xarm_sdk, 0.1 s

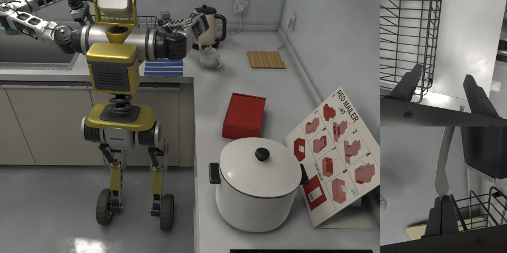R 737 -57 145, 93 33 -14, -13 -5 -99, 0. L 405 265 211, 25 -24 -94, -97 0 -26, 66. Base. Camera -1141 -380 896, 76 6 -64, 9 -100 2
right.set_servo_cartesian([736.7, -57.1, 145.1, -97.8, 0.0, -70.4])
right.set_gripper_position(0)
left.set_servo_cartesian([404.7, 265.2, 210.5, -164.8, -13.7, -93.6])
left.set_gripper_position(508)
base.move(0.0, 0.0, 0.0)

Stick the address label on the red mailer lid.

right.set_servo_cartesian([711.9, -59.3, 185.1, -97.8, 0.0, -68.4])
left.set_servo_cartesian([404.5, 265.2, 210.6, -164.8, -13.7, -93.6])
